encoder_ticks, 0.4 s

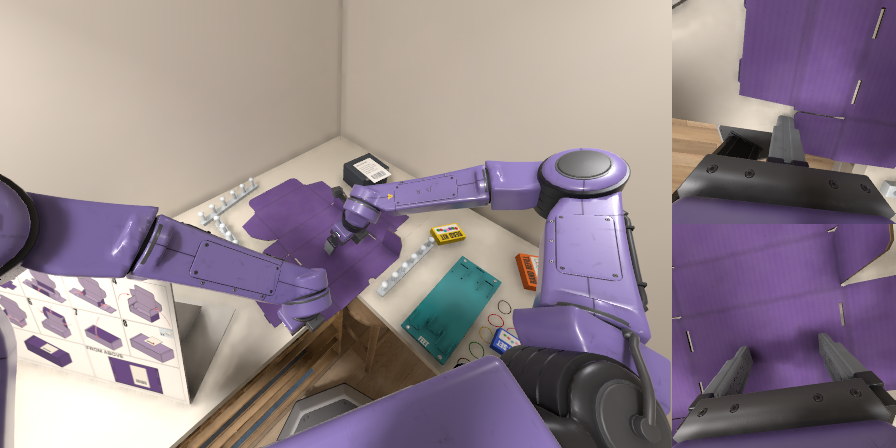R joints 109 48 54 112 65 60 26, 516 -171 19, 29 13 -95, 41 -91 0, 93. L joints 128 -3 53 120 89 56 115, 332 -13 14, 16 7 -98, 40 -91 0, 0. Torso joints 680. Base. Head -18 50. Camera 119 -23 592, 61 -20 -76, -31 -95 0
3290,2596,2668,3324,2784,2733,2342,93,3501,2014,2650,3409,3056,2689,3358,0,680,0,0,2048,1843,2618

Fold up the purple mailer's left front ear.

3280,2583,2661,3317,2772,2732,2354,93,3517,2026,2679,3392,3087,2723,3314,0,679,0,0,2048,1842,2619
